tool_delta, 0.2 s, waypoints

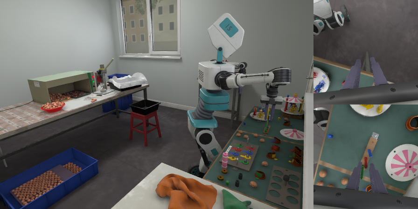R 784 584 1285, 0 100 0, 92 0 -39, 23. L 796 536 1825, 0 100 0, 17 0 99, 29. Base. Camera 1448, -1 33 95, 100 4 0

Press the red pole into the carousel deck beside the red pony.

R500500520500500500500 L500500500 B500500500
